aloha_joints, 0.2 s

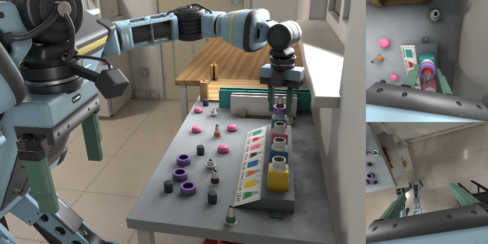R joints 135 72 -72 131 116 -110 65, 340 -314 271, 0 0 -100, 0 -100 0, 110. L joints 125 43 -99 73 96 -86 100, 616 334 114, 0 -1 -100, 95 -33 0, 38. Torso joints 367. Base. Camera 581 -666 515, -23 88 -41, 97 23 -5
[2.190, 0.754, -1.727, 1.272, 1.670, -1.503, 1.747, 0.35, 2.348, 1.254, -1.253, 2.290, 2.022, -1.925, 1.133, 1.00, 0.367, 0.000, 0.000, 0.000]

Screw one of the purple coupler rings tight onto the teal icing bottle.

[2.189, 0.754, -1.725, 1.271, 1.669, -1.503, 1.728, 0.32, 2.348, 1.254, -1.253, 2.290, 2.022, -1.925, 1.133, 1.00, 0.367, 0.000, 0.000, 0.000]
